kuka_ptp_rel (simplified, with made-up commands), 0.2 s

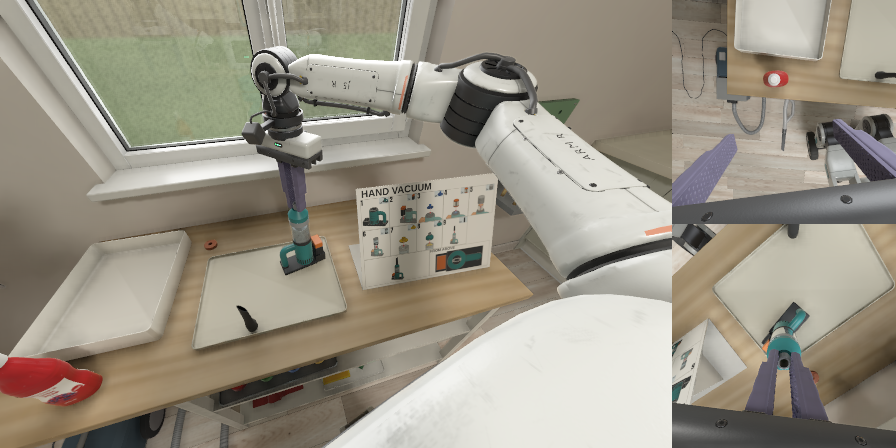R joints 103 26 -96 72 -79 93 105, 554 -157 886, 0 0 -100, 86 51 0, 16. L joints -17 130 31 102 129 -90 29, 397 340 1009, 0 0 -100, 0 -100 0, 128. Torso joints 235. Base. Head -28 43. Camera 143 -40 1210, 64 -35 -68, -48 -88 0

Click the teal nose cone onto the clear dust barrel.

R: PTP_REL {A1 0.07, A2 0.02, A3 0.05, A4 -0.02, A5 0.03, A6 0.09, A7 -0.02}
R: GRIP(30.7)
L: PTP_REL {A1 0.02, A2 0.00, A3 0.00, A4 0.05, A5 -0.01, A6 0.02, A7 0.04}
